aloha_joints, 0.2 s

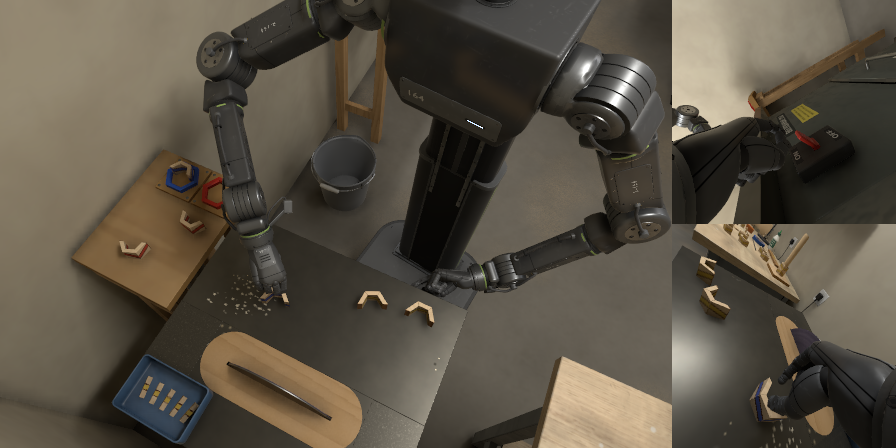R joints 45 52 -75 102 66 -35 -12, 475 -144 972, 5 4 -100, 54 84 6, 9, tips 13 24 105, 13 55 106, 5 36 62, -8 34 55, -18 33 50. L joints -17 36 -51 79 19 37 -87, 272 121 820, 96 -14 -26, 14 99 0, 0, tips 28 -65 79, 24 -92 102, 4 -33 53, -8 -31 49, -19 -31 46. Torso joints 914. Base. Camera 691 181 1878, -39 -30 -87, -58 81 -2
[-0.299, 0.620, -0.896, 1.381, 0.333, 0.647, -1.514, 0.00, 0.028, -0.065, 0.079, 0.024, -0.092, 0.102, 0.004, -0.033, 0.053, -0.008, -0.031, 0.049, -0.019, -0.031, 0.046, 0.787, 0.912, -1.302, 1.777, 1.145, -0.610, -0.202, 0.11, 0.013, 0.024, 0.105, 0.013, 0.055, 0.106, 0.005, 0.036, 0.062, -0.008, 0.034, 0.055, -0.018, 0.033, 0.050, 0.914, 0.000, 0.000, 0.000]

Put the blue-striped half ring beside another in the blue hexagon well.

[-0.299, 0.620, -0.897, 1.381, 0.333, 0.647, -1.514, 0.00, 0.028, -0.066, 0.079, 0.024, -0.092, 0.102, 0.004, -0.033, 0.053, -0.008, -0.032, 0.049, -0.018, -0.031, 0.046, 0.850, 0.905, -1.352, 1.725, 1.417, -0.631, -0.704, 0.11, 0.013, 0.024, 0.105, 0.013, 0.054, 0.106, 0.005, 0.036, 0.062, -0.008, 0.034, 0.055, -0.018, 0.033, 0.051, 0.914, 0.000, 0.000, 0.000]
